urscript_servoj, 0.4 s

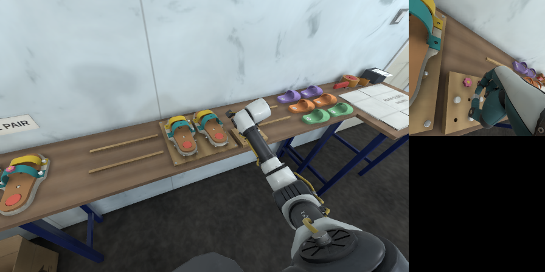R joints 26 38 86 11 -79 29, 518 -545 28, -8 -12 -99, 81 -59 0, 3, tips 17 32 106, 19 55 108, 7 44 64, -10 41 58, -22 41 52. Torso joints 272. Base. Head -30 40. Camera 112 -47 583, 60 -38 -71, -49 -87 4
servoj([0.4512, 0.6553, 1.5022, 0.1865, -1.3817, 0.5055])
rq_move(247)
set_thumb([0.017, 0.032, 0.106])
set_index([0.019, 0.055, 0.108])
set_middle([0.007, 0.044, 0.064])
set_ring([-0.010, 0.041, 0.058])
set_little([-0.022, 0.041, 0.052])
set_torso([0.272])
set_base([0.000, 0.000, 0.0000])
set_head([-0.5176, 0.6982])

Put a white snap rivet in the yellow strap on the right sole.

servoj([0.6988, 0.5131, 1.2909, 0.1651, -1.3200, 0.1940])
rq_move(255)
set_thumb([0.017, 0.033, 0.105])
set_index([0.020, 0.051, 0.106])
set_middle([0.007, 0.045, 0.064])
set_little([-0.021, 0.041, 0.052])
set_base([0.000, 0.000, -0.0001])
set_head([-0.5147, 0.6993])
